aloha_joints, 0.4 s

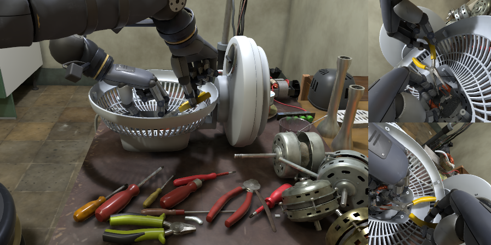R joints 82 9 -80 49 86 -58 -39, 706 -3 122, 20 -16 -97, 32 94 -9, 0, tips 16 38 123, 17 58 125, 7 45 63, -10 43 56, -22 42 51. L joints 76 25 -101 98 -162 75 -84, 616 55 53, 31 3 -95, -95 -6 -31, 20, tips 14 -29 124, 24 -64 125, 6 -65 126, -10 -40 66, -21 -39 60. Torso joints 352. Camera 666 -646 396, 3 89 -45, 100 -2 2
[1.334, 0.430, -1.759, 1.719, -2.830, 1.306, -1.465, 0.21, 0.014, -0.029, 0.124, 0.024, -0.064, 0.125, 0.006, -0.065, 0.126, -0.010, -0.040, 0.066, -0.021, -0.039, 0.060, 1.430, 0.154, -1.391, 0.858, 1.497, -1.017, -0.684, 0.00, 0.016, 0.038, 0.123, 0.017, 0.058, 0.125, 0.007, 0.045, 0.063, -0.010, 0.043, 0.056, -0.022, 0.042, 0.051, 0.352]

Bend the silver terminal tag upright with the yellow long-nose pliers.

[1.338, 0.428, -1.757, 1.697, -2.824, 1.287, -1.475, 0.21, 0.015, -0.029, 0.124, 0.024, -0.064, 0.125, 0.006, -0.064, 0.126, -0.010, -0.040, 0.066, -0.021, -0.039, 0.060, 1.430, 0.153, -1.390, 0.857, 1.497, -1.016, -0.683, 0.00, 0.021, 0.056, 0.116, 0.020, 0.037, 0.115, 0.007, 0.045, 0.063, -0.011, 0.043, 0.056, -0.021, 0.041, 0.051, 0.352]
